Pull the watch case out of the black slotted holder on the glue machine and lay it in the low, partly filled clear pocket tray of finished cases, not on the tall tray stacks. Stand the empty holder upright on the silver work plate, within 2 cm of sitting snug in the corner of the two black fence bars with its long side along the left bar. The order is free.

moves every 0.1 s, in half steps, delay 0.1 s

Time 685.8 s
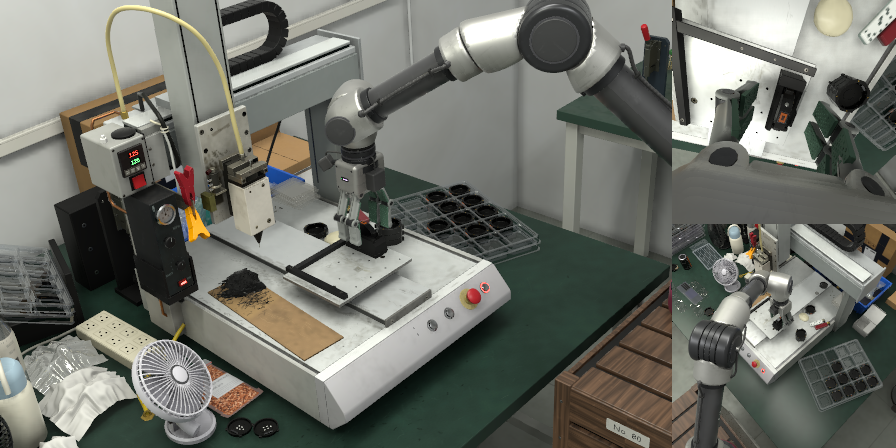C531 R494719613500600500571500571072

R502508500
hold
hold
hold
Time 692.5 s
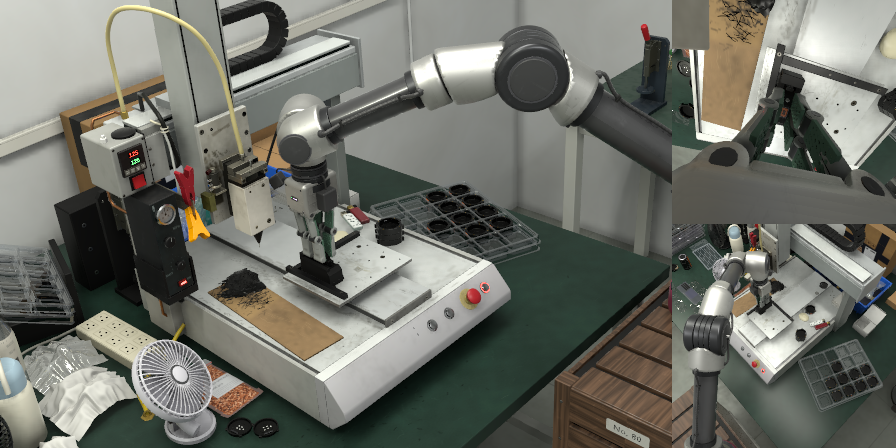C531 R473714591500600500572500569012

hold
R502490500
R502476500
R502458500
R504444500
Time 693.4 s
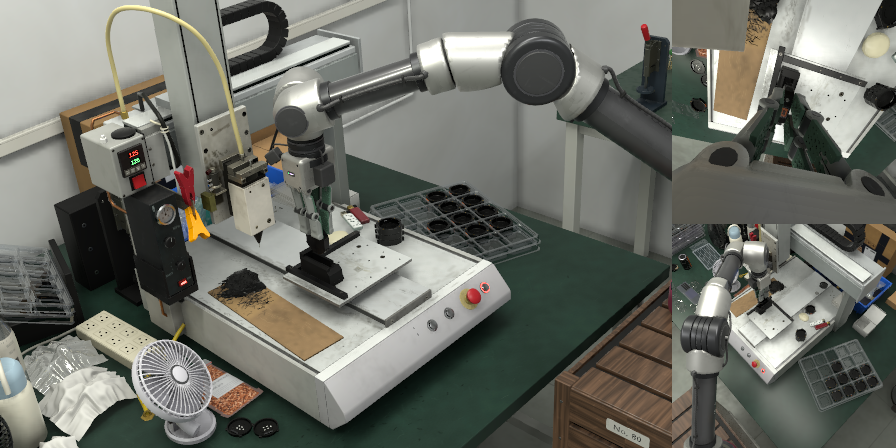C531 R473702591500600500572500569012

hold
hold
R516496508
R531496519
R553496538502500500500
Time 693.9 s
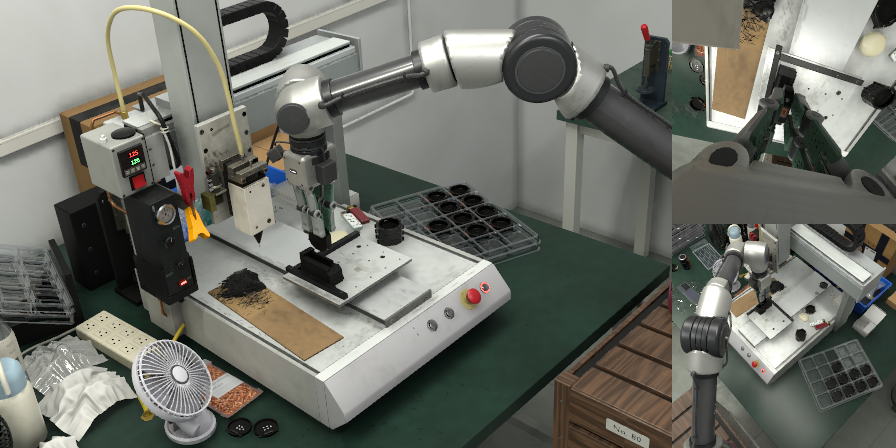C531 R475701592500600500572500569012

R572498552504502496500
R584498563506504492500
R588500565510506486500
R592500565513508482500
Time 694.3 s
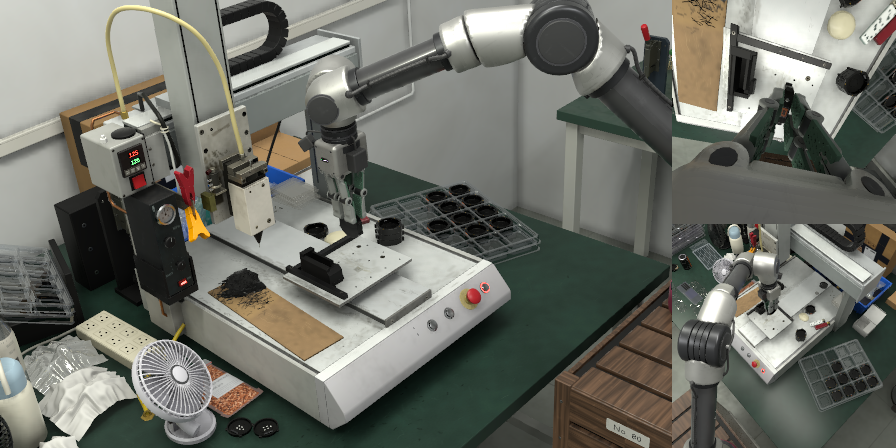C531 R493702605505600504574493567012

R592500565515510478500
R592504567515510476500
R590510567517510475500
R588518565517512475500
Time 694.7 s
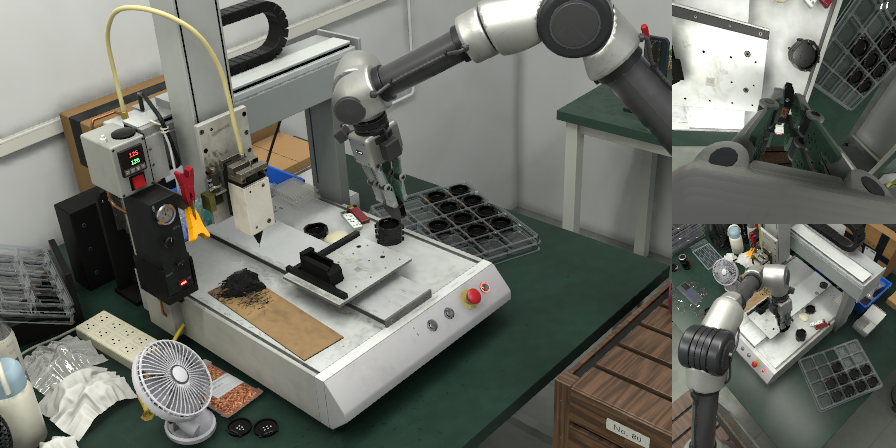C531 R510703618519597512576477561012

R588522563519512475500
R586528563519512473500
R584532563519512473500
R582540561519512475500
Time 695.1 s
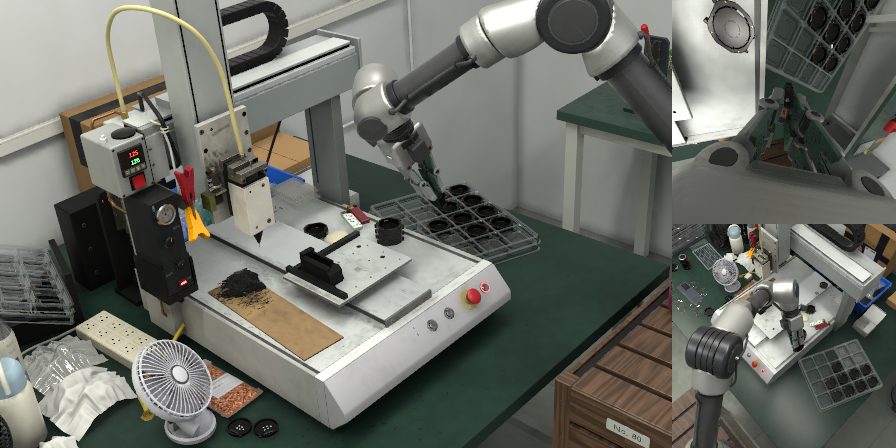C531 R529709632539590521575456550012

R582546559519512475500
R578550556517510475500
R576554556517510476500
R574556556517510478500
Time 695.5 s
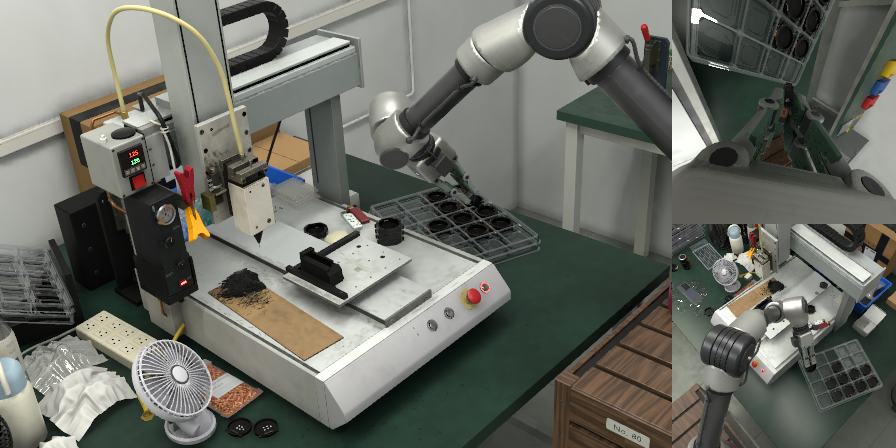C531 R547720645557578527568437538012

R574558554515508480500
R572558552513508482500
R571556550510506486500
R557548542506502492500
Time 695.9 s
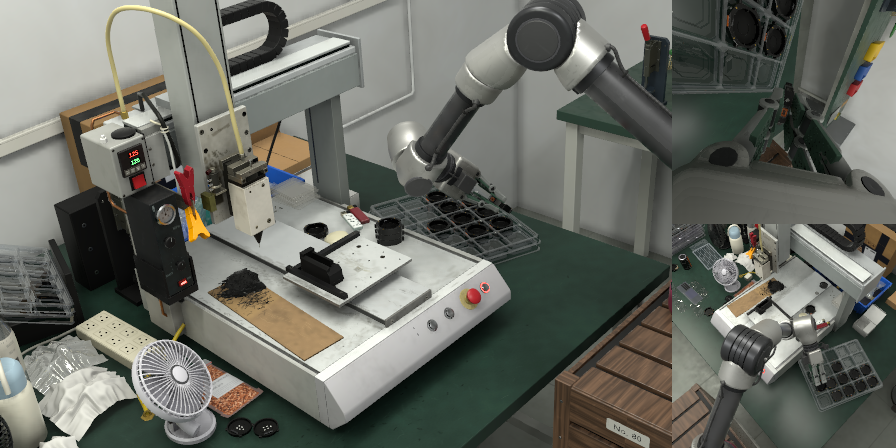C531 R563733657569566529561425526012

R541534529504500498500
R524518517
R512506508
hold
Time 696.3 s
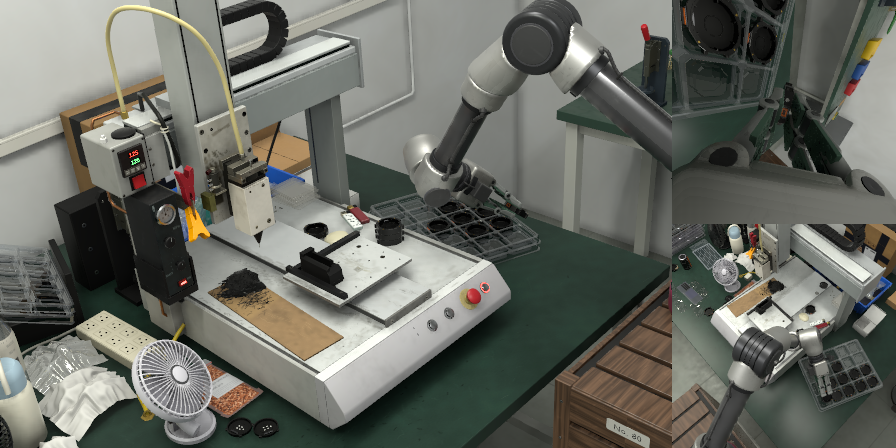C531 R570740663571564530559423524012

R502500500
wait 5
R500496498
hold
hold
